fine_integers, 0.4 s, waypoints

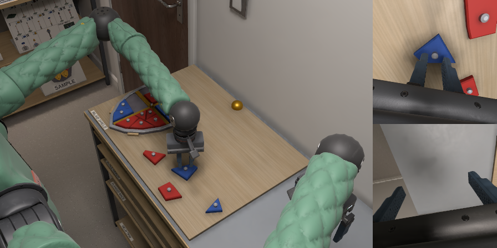R 622 -581 273, 0 0 -100, 0 100 0, 110. L 582 -127 60, 0 0 -100, -85 52 0, 25. Base. Camera 82 -834 1084, 42 58 -70, 81 -59 -1
62153,-58069,27272,-10,31389,-45,11000,58201,-12741,6018,15382,-27389,-31,2464,0,0,0

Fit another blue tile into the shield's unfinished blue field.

62189,-58167,27187,-9,31392,-15,11000,58174,-12832,4255,15361,-27402,-26,2464,3,-3,3
